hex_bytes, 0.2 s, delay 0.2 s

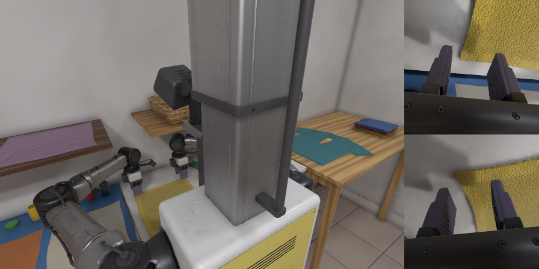R -131 626 912, 3 100 -5, 50 -6 -86, 46. L -328 625 797, 3 100 -5, 50 -5 -86, 46. Base. Camera 664, -2 41 91, 100 4 0

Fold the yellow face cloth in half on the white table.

8057F187D80080080082B8047F98787FF8017F2825800800800
